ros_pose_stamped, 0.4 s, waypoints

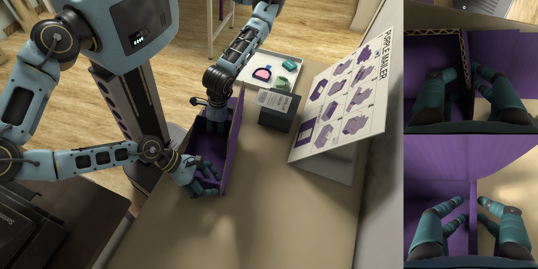R 467 -184 840, 69 28 -66, 40 -91 3, 23, tips 19 -20 131, 19 19 129, -19 20 130, -19 -16 129. L 352 9 819, 0 1 -100, -35 94 1, 0, tips 19 3 131, 19 -9 127, -19 -3 126, -19 9 129. Base. Camera 647 -416 1535, -37 42 -83, 79 61 -5
right_pose: {position: {x: 0.4667, y: -0.1841, z: 0.8404}, orientation: {x: -0.891, y: -0.195, z: -0.403, w: 0.072}}
right_gripper: {position: 0.0230}
right_thumb: {thumb_x: 0.0186, thumb_y: -0.0200, thumb_z: 0.1308}
right_index: {index_x: 0.0186, index_y: 0.0192, index_z: 0.1295}
right_middle: {middle_x: -0.0186, middle_y: 0.0204, middle_z: 0.1302}
right_ring: {ring_x: -0.0186, ring_y: -0.0163, ring_z: 0.1292}
left_pose: {position: {x: 0.3518, y: 0.0086, z: 0.8193}, orientation: {x: 0.176, y: -0.984, z: -0.004, w: 0.000}}
left_gripper: {position: 0.0000}
left_thumb: {thumb_x: 0.0186, thumb_y: 0.0034, thumb_z: 0.1307}
left_index: {index_x: 0.0186, index_y: -0.0088, index_z: 0.1271}
left_middle: {middle_x: -0.0186, middle_y: -0.0034, middle_z: 0.1258}
left_ring: {ring_x: -0.0186, ring_y: 0.0092, ring_z: 0.1290}
base: {forward: 0.0000, left: 0.0000, turn_left: 0.000}

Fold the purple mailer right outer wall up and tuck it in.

right_pose: {position: {x: 0.4698, y: -0.1848, z: 0.8437}, orientation: {x: -0.898, y: -0.179, z: -0.393, w: 0.081}}
right_gripper: {position: 0.0261}
right_thumb: {thumb_x: 0.0187, thumb_y: -0.0205, thumb_z: 0.1308}
right_index: {index_x: 0.0186, index_y: 0.0212, index_z: 0.1315}
right_middle: {middle_x: -0.0186, middle_y: 0.0216, middle_z: 0.1306}
right_ring: {ring_x: -0.0186, ring_y: -0.0213, ring_z: 0.1312}
left_pose: {position: {x: 0.3539, y: 0.0081, z: 0.8146}, orientation: {x: 0.176, y: -0.984, z: -0.001, w: 0.002}}
left_gripper: {position: 0.0003}
left_thumb: {thumb_x: 0.0186, thumb_y: -0.0187, thumb_z: 0.1183}
left_index: {index_x: 0.0186, index_y: 0.0270, index_z: 0.0933}
left_middle: {middle_x: -0.0186, middle_y: 0.0264, middle_z: 0.0989}
left_ring: {ring_x: -0.0186, ring_y: -0.0150, ring_z: 0.1169}
base: {forward: 0.0000, left: -0.0001, turn_left: 0.000}
